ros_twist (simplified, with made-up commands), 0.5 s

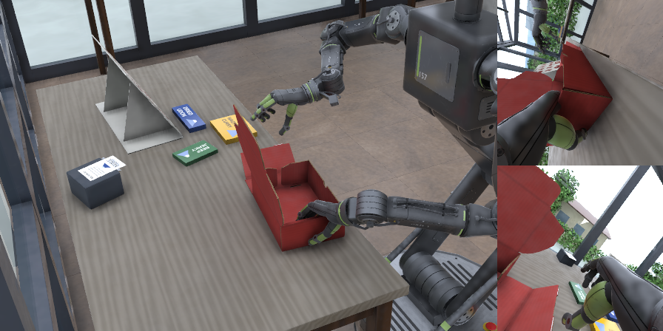R 457 -270 127, 61 -5 -79, 78 -14 61, 69, tips 17 -1 123, 17 101 125, 5 65 117, -12 50 106, -21 40 87. L 521 130 19, 52 -17 -84, 9 99 -14, 5, tips 11 -35 123, 20 -55 123, 3 -56 126, -12 -60 121, -28 -61 109. Base. Camera 1037 1166 975, -28 -80 -54, -93 37 -7

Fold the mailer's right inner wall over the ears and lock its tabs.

right_twist: {linear: {x: 0.000, y: 0.000, z: 0.000}, angular: {x: 0.00, y: 0.00, z: 0.00}}
right_gripper: {position: 0.096}
right_thumb: {thumb_x: 0.000, thumb_y: -0.008, thumb_z: -0.003}
right_index: {index_x: 0.004, index_y: 0.005, index_z: -0.002}
right_middle: {middle_x: 0.000, middle_y: 0.031, middle_z: 0.001}
right_ring: {ring_x: 0.001, ring_y: 0.056, ring_z: 0.005}
right_little: {little_x: -0.007, little_y: 0.086, little_z: 0.001}
left_twist: {linear: {x: 0.000, y: 0.000, z: 0.000}, angular: {x: 0.00, y: 0.00, z: 0.00}}
left_gripper: {position: 0.000}
left_thumb: {thumb_x: 0.000, thumb_y: 0.000, thumb_z: 0.000}
left_index: {index_x: 0.000, index_y: 0.000, index_z: 0.000}
left_middle: {middle_x: 0.000, middle_y: 0.000, middle_z: 0.000}
left_ring: {ring_x: 0.000, ring_y: 0.000, ring_z: 0.000}
left_little: {little_x: 0.000, little_y: 0.000, little_z: 0.000}
cmd_vel: {linear: {x: 0.000, y: 0.000}, angular: {z: 0.000}}
